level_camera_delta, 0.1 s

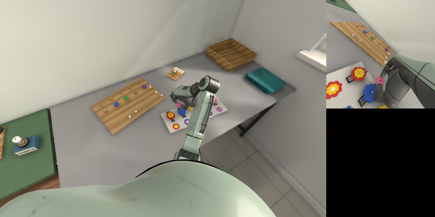R 95 683 522, -1 100 0, -73 0 68, 13, tips 23 33 129, 23 77 131, 8 54 76, -13 51 67. Base. Head 24 54. Camera 740, 0 81 59, 100 0 0

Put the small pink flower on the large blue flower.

R525503501500501499487t500504498i501493497m500499501r500499501
